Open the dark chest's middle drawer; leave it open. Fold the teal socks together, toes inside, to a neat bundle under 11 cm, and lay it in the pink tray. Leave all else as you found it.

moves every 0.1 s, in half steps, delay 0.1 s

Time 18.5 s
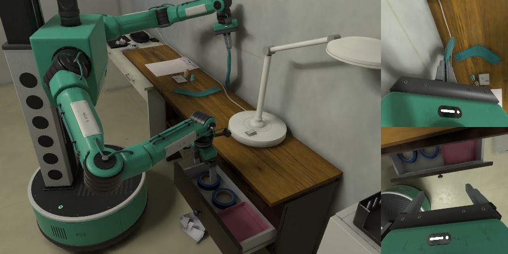C534 R517699471508600504546500411106e442643407 L552635625524597498403524508002e468610678

L487498540499500491500
L491498520
hold
hold
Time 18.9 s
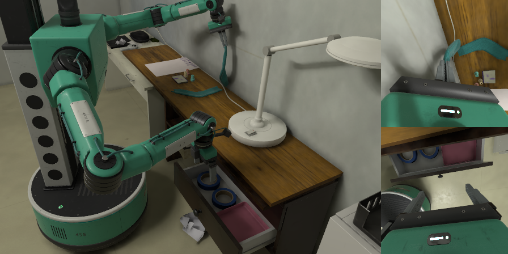C534 R517699471508600504546500411106e442643407 L549635634531595497405531507002e460612686

hold
L497498501501500498500
hold
hold
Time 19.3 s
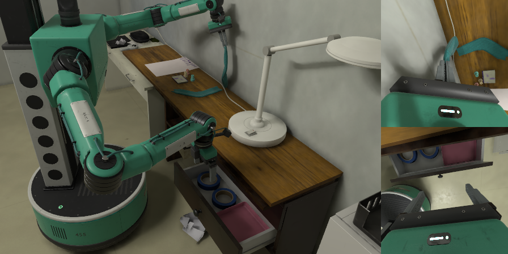C534 R517699471508600504546500411106e442643407 L549635634531595498405531508002e460612686

L500498500
hold
hold
hold
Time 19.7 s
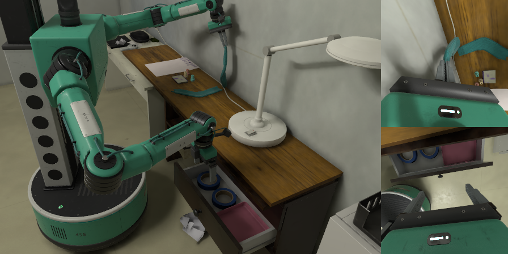C534 R517699471508600504546500411106e442643407 L549635634531595498405531508002e460612686

hold
hold
hold
hold
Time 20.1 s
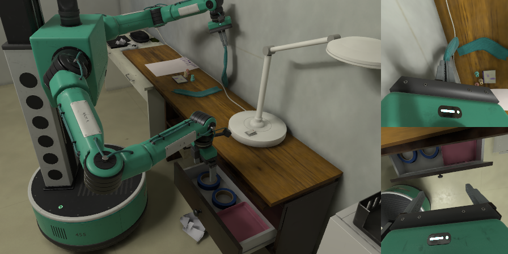C534 R517699471508600504546500411106e442643407 L549635634531595498405531508002e460612686

hold
hold
hold
L479516501500500513500
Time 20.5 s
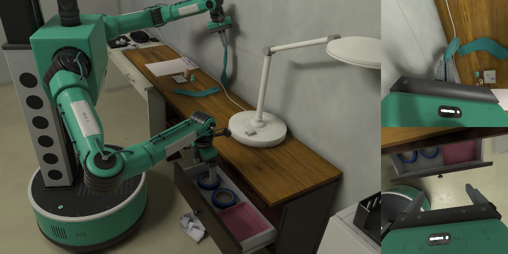C534 R517699471508600504546500411106e442643407 L549635634531595498405531508002e460612686

L457534503502500526500
L444544503502502532500e500506500
L441546502502502532500e500508500
L438550503503502528500e497516503
